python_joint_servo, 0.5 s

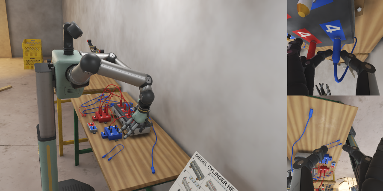R joints 10 122 -29 101 -69 40 -100, 323 -581 332, -6 20 -98, -97 -25 1, 33, tips 0 -26 145, 23 100 131, 0 25 146, -23 102 129. L joints 92 4 -129 59 -19 47 -30, 594 -101 154, -24 -60 -76, 92 -38 1, 16, tips 0 20 143, 23 -78 145, 0 -13 146, -23 -78 145. Torso joints 884. Base. Camera -190 -1624 1026, 42 82 -38, 90 -42 9
right.servo_j([0.178, 2.133, -0.505, 1.770, -1.213, 0.692, -1.741])
right.gripper.move(0.033)
right.move_thumb(0.000, -0.026, 0.145)
right.move_index(0.023, 0.100, 0.131)
right.move_middle(0.000, 0.025, 0.146)
right.move_ring(-0.023, 0.102, 0.129)
left.servo_j([1.601, 0.067, -2.256, 1.037, -0.325, 0.822, -0.523])
left.gripper.move(0.016)
left.move_thumb(0.000, 0.020, 0.143)
left.move_index(0.023, -0.078, 0.145)
left.move_middle(0.000, -0.013, 0.146)
left.move_ring(-0.023, -0.078, 0.145)
torso.move(0.884)
base.move(0.000, 0.000, 0.000)

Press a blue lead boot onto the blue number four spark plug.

right.servo_j([0.179, 2.132, -0.507, 1.771, -1.212, 0.691, -1.740])
right.gripper.move(0.034)
right.move_thumb(0.000, -0.027, 0.145)
right.move_index(0.023, 0.104, 0.128)
right.move_middle(0.000, 0.024, 0.146)
left.servo_j([1.601, 0.068, -2.257, 1.038, -0.325, 0.821, -0.524])
left.gripper.move(0.037)
left.move_thumb(0.000, 0.030, 0.145)
left.move_index(0.023, -0.101, 0.131)
left.move_middle(0.000, -0.025, 0.147)
left.move_ring(-0.023, -0.101, 0.130)
